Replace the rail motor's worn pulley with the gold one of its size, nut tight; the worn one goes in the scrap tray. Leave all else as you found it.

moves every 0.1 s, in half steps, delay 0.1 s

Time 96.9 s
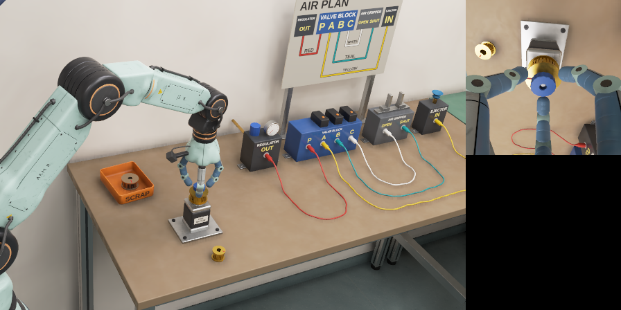C534 R507757591500600500485500599043t500470647i526515647m474515646e449661535

R500500500499392497500
R500500500500398500500t500505500i496498500m504498500
R500500500500416500500
R500500500498438499500t500505500i496497500m504498500
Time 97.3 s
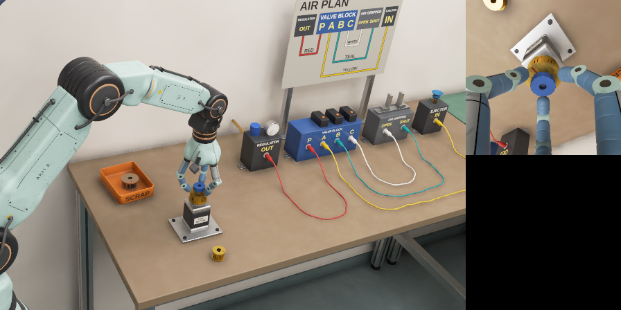C534 R507757591500600500419500559039t500473647i524514647m476514646e449661534

R500500500498462499500t500505500i496497500m504498500
R499500502500480500500t500502500i498499500m502499500
R500500500t500507497i490495496m509495496
Rt500514494i482490491m517490491
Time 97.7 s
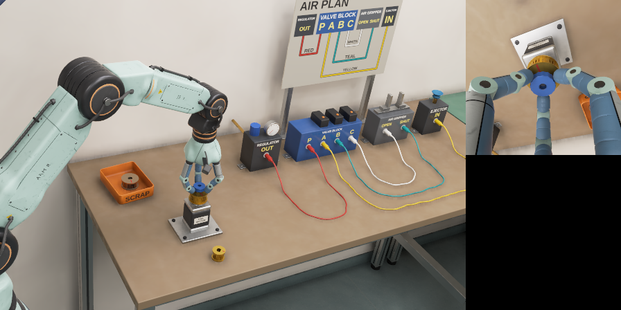C534 R507757591500600500407500536030t500477647i520511647m480512646e449661535

R500500500500518500500t500515493i482490490m518489490
R500500500500540500500t500515493i482490490m519489490
R500500500500568500500i483491490m518489490
R500500500502590501500t500514494m517489491
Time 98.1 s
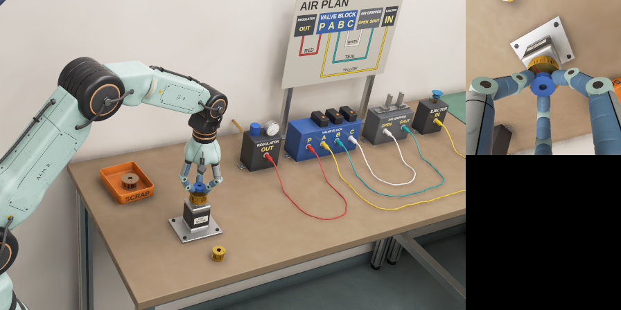C534 R507757591500600500416500555026t500479646i518510645m482511645e449661535

R500500500502598501500i483491491
R500500500500600500500
R500500500499600502500
R500500500501600503500
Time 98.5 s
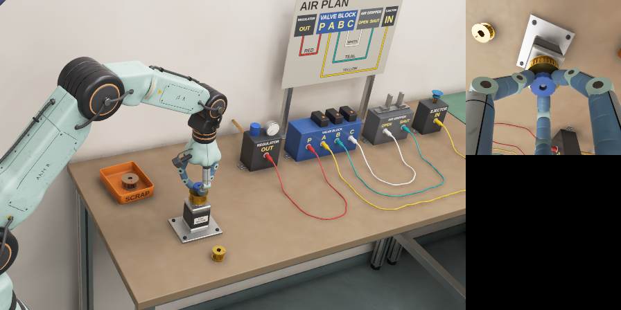C534 R507757591500600500476500597026t500479646i518510645m482511645e449661535

R500500500502602501500
R500500500500598500500
R500500500500600500500
R500500500502600501500
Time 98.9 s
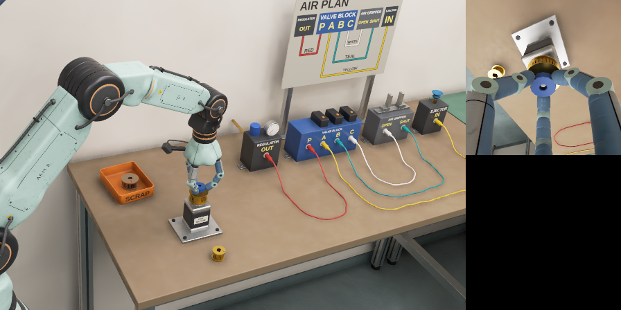C534 R507757591500600500557500582026t500480646i518510645m482511645e449661535

R500500500502600501500t500513494i483492491m516489491
R500500500500600500500
R500500500500600500500
R500500500502598501500
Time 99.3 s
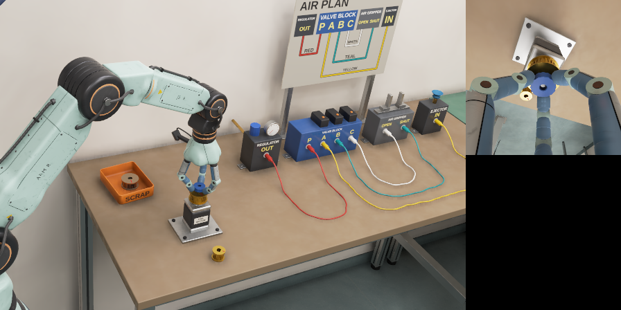C534 R507757591500600500596500528026t500480646i518510645m482511645e449661535

R500500500502598501500
R500500500502602501500
R500500500500602500500
R498500499500600500500
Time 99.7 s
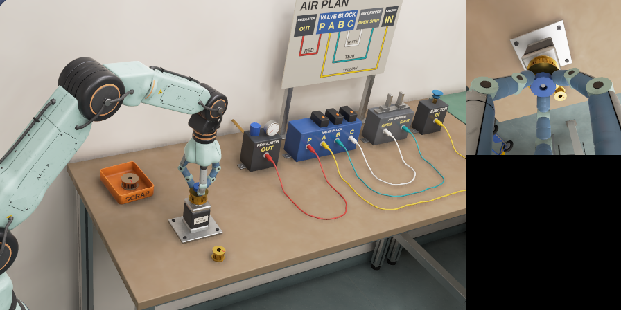C534 R507757591500600500589500454026t500479646i518510645m482511645e449661535

R498500499502600501500
R500500500502600501500
R500500500500598500500
R500500500500600500500
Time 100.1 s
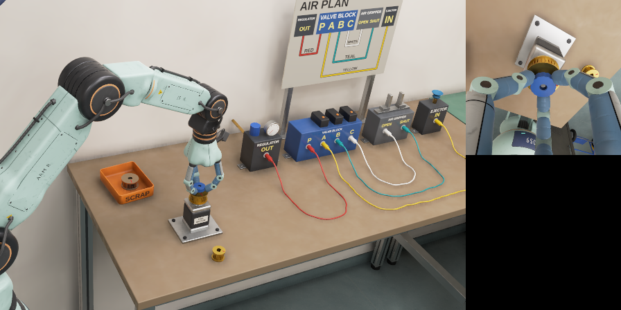C534 R507757591500600500533500406026t500480646i518510645m482511645e449661535

R500500500502600501500
R500500500502594501500
R499500502500576500500
R499500502500554500500t500510496i487494494m512491494
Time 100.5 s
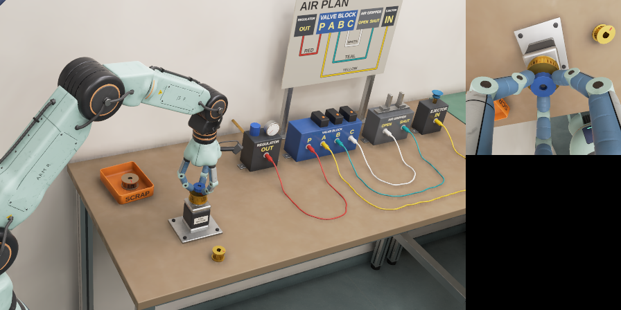C534 R507757591500600500462500407026t500480646i518510645m482511645e449661535

R500500500500528500500t500503499i495498498m504497498
R500500500500510500500t500499500i501500500m499500500
Rt500497500i503501500m497501500
Rt500495500i504502500m496502500
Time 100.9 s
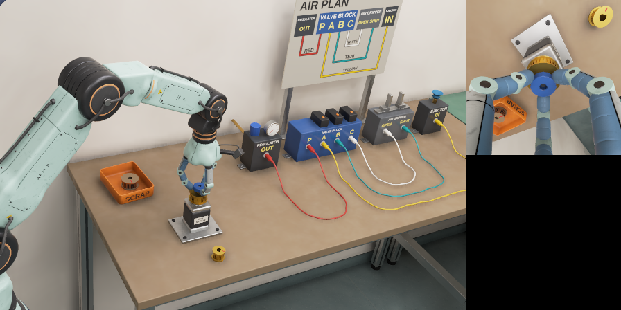C534 R507757591500600500446500416029t500478646i519511646m480512646e449661535

Rt500493500i506504500m494503500
Rm496503501
hold
Ri501501501
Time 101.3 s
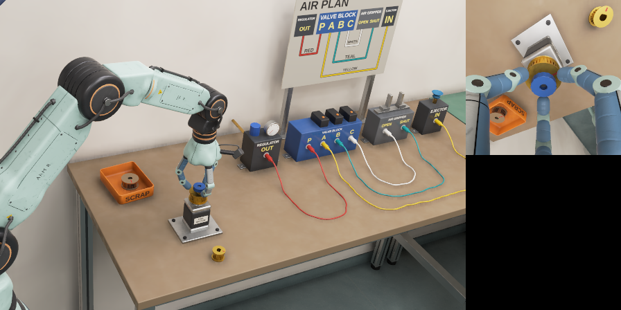C534 R507757591500600500446500416043t500471646i526514646m475515647e449661535

Rm499500500
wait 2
R500500500500480500500
R500500500500456500500
R500500500500430500500
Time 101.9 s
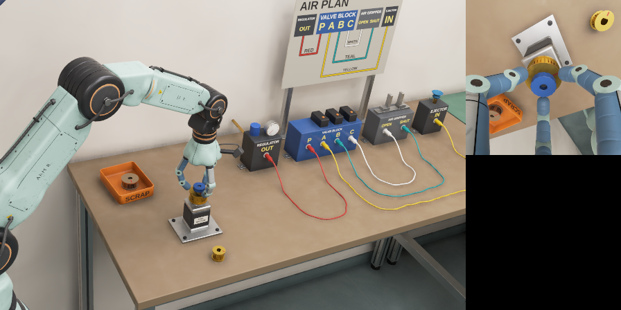C534 R507757591500600500456500410043t500470646i526515647m474515646e449661535

R500500500500408500500
R500500500498398499500
R500500500498396499500
R500500500500396500500
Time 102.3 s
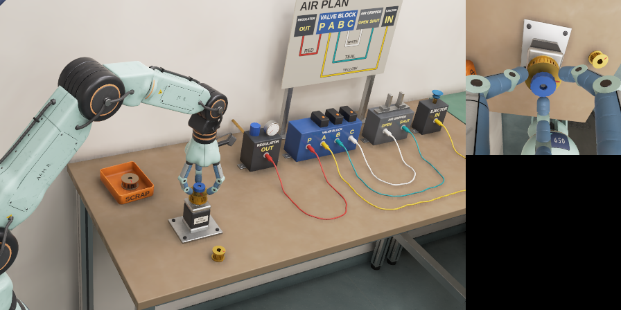C534 R507757591500600500523500403044t500470646i526515647m474515646e449661535

R500500500500396500500
R500498500500396500500
R500498500500396500500
R500500500501394498500
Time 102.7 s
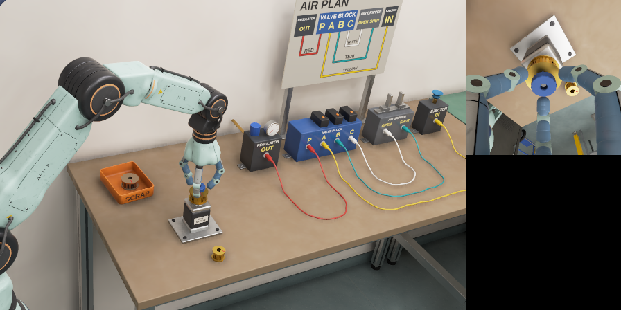C534 R507757591500600500586500449044t500470646i526515647m474515646e449661535

R500500500501398498500
R500500500498398499500
R500500500498394499500
R500502500500394500500
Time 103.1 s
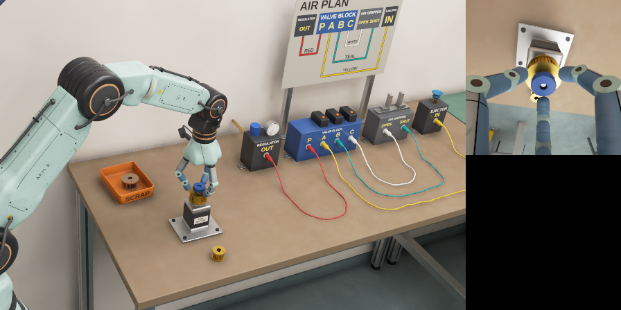C534 R507757591500600500594500535044t500470646i526515647m474515646e449661535

R500500500500396500500
R500500500498398499500
R500500500498396499500
R500500500500396500500
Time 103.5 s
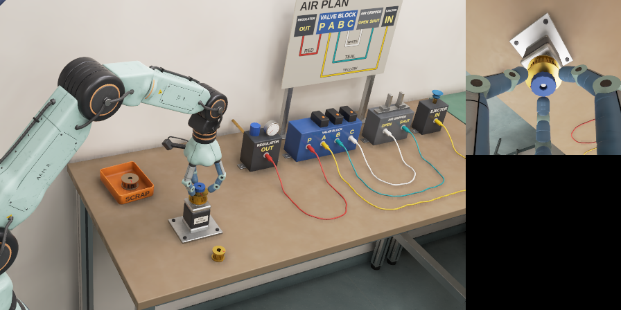C534 R507757591500600500550500587044t500470646i526515647m474515646e449661535

R500500500500394500500
R500500500498396499500
R499500502499394497500
R499500502501396498500
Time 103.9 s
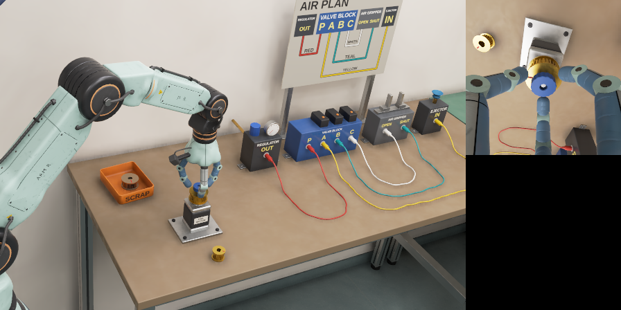C534 R507757591500600500463500593044t500470646i526515647m474515646e449661535

R500500500500396500500
R501500498498396499500
R500500500498394499500
R500500500500396500500
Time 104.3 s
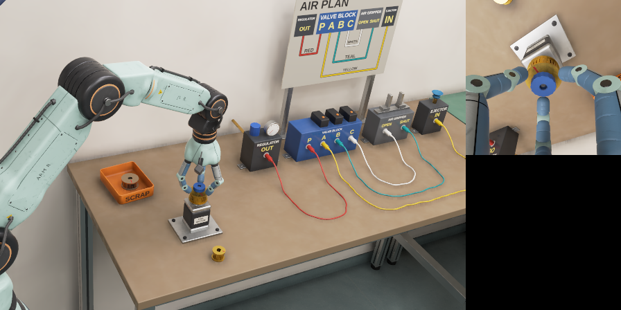C534 R507757591500600500411500546044t500470646i526515647m474515646e449661535

R500500500500402500500t500504500i495497499m504498500
R500500500501416498500i495497499
R500500500501438498500t500504500i495498500m504498500
R500500500500462500500t500504500i496498500m504498500
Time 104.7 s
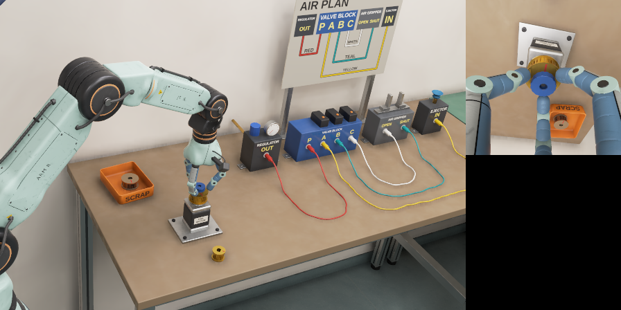C534 R507757591500600500402500481036t500474646i522512646m477513646e449661535

R500500500500480500500t500504500m504498500
R500500500500490500500t500500501i499499500m501499500
R500500500500498500500t500505498i491494496m508495496
R500502500500518500500t500511495i484490492m515491492
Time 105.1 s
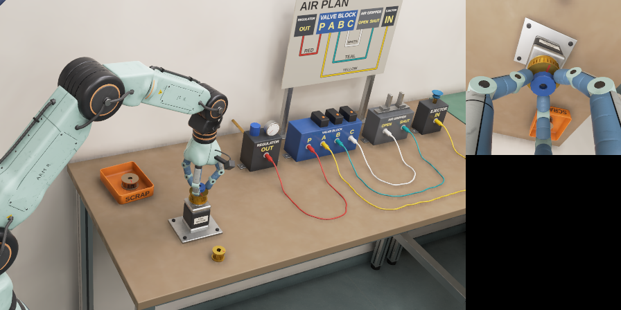C534 R507757591500600500406500466030t500477647i520512647m480511646e449661535

R500502500500542500500t500508496i489493494m510494495
R500500500500568500500t500508496i487494493m511494494
R500500500500592500500t500510496i484493492m514492493
R500500500500600500500t500513495i481491490m517490491
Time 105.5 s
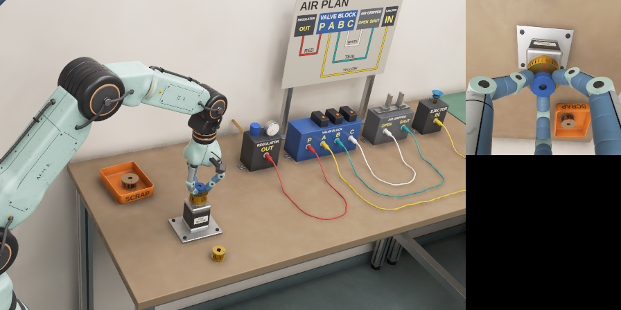C534 R507757591500600500400500505026t500479645i518510645m482510645e449661535

R500500500501600503500t500516492i477488486m521488487
R500500500501602503500t500518491i475487484m524487485
R500500500500602500500i474487484m524487485
R500498500500602500500
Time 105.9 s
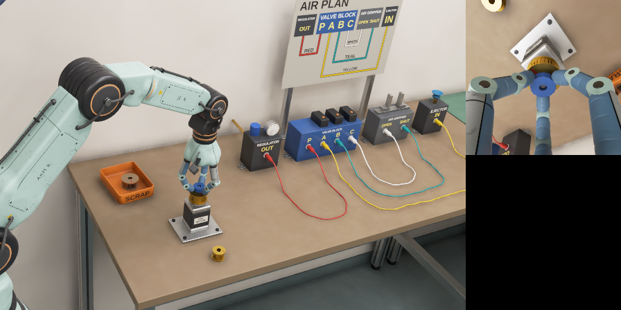C534 R507758591500600500432500574025t500480645i518510645m482510645e449661535

R500498500502602501500
R500500500502602501500
R500500500499600502500
R500500500499604502500
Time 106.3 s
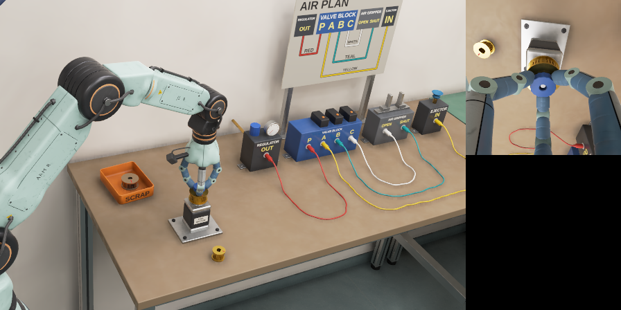C534 R507758591500600500503500600025t500480645i518510645m482510645e449661535

R500500500502604501500
R500498500502602501500
R500498500500602500500
R500500500500604500500
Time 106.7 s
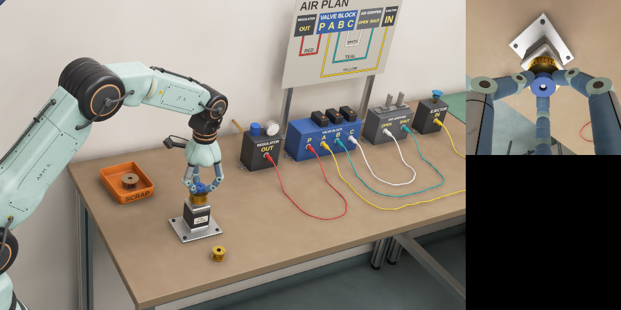C534 R507758591500600500573500569025t500480645i518510645m482510645e449661535

R498500499502602501500
R498500499502602501500t500517492i475488485
R500500500500598500500
R500498500500590500500
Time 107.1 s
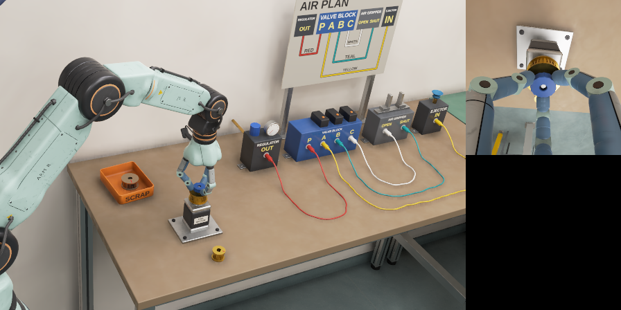C534 R507758591500600500600500498025t500480645i518510645m482510645e449661535

R500500500502580501500t500520489i471485480m528485481
R500500500502570501500t500527484i464481471m535481473
R500498500500558500500t500528483i463481470m536481471
R500498500500550500500t500525485i465482473m533482475
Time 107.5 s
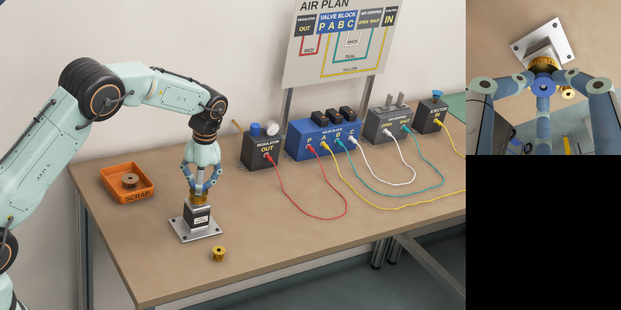C534 R507758591500600500582500443024t500480645i518510645m482510645e449661535

R500498500500542500500t500519490i470486480m528485482
R500498500500536500500t500518490i471487481m526486483
R500498500500534500500t500521488i467485477m529483479
R500498500500530500500t500524486i464484473m532481475
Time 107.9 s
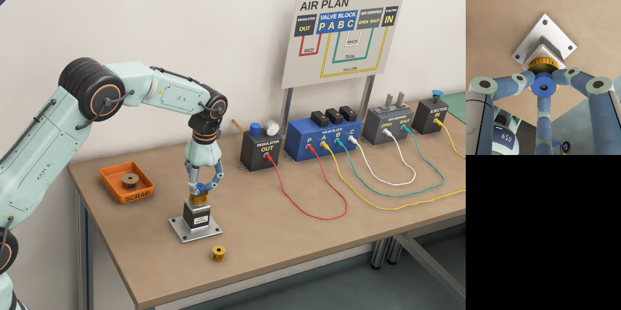C534 R507758591500600500561500421025t500480645i518509645m483511645e449661535

R500498500500528500500t500527483i461483469m534479471
R500498500500528500500
R500498500502528501500
R500498500502528501500i460484469m533477472
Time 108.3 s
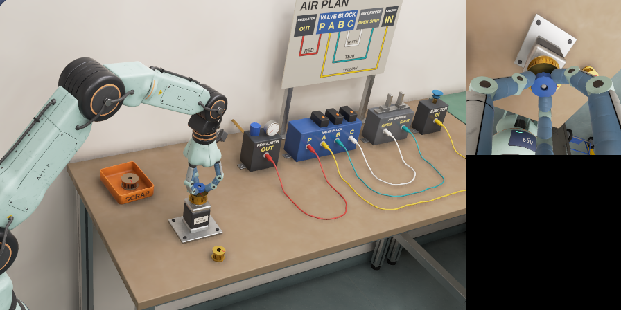C534 R507758591500600500543500410024t500481644i519508645m484512644e449662535

R500498500500528500500
R500498500500528500500t500526484i459486469
R500498500500526500500
R501498498500522500500
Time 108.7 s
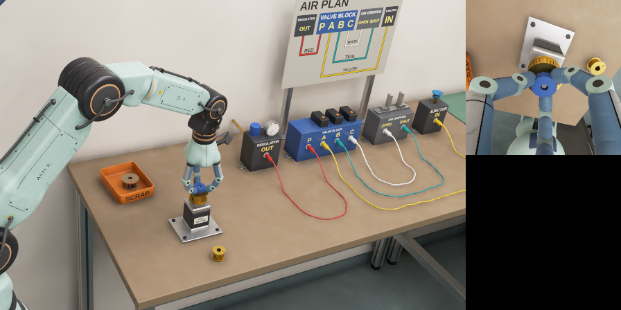C534 R507758591500600500524500403024t500481644i520507645m485512644e449661535

R501498498500518500500i458487469m531475472
R503498499500512500500
R503498499500506500500i456490468m529474472
hold
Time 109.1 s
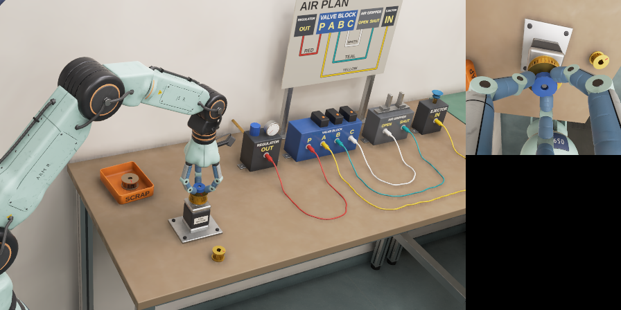C534 R506758591500600500514500401024t500481644i521506645m486513644e449661535

Rt501526484m529473472
R501498498500504500500
R501498498500510500500t501526484i456491468m529472472
R503498499500514500500
Rt501527484i458486467m527472473
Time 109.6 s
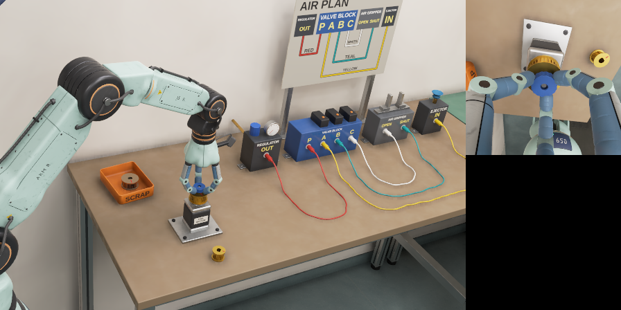C534 R506758591500600500510500401024t500480644i516514645m487512644e449661535

R503498502500506500500t501527484i461481468
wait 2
Rt501521489i469484478m524479480
Rt500508497i488494495m508492496
Rt500499500i500501500m499500500
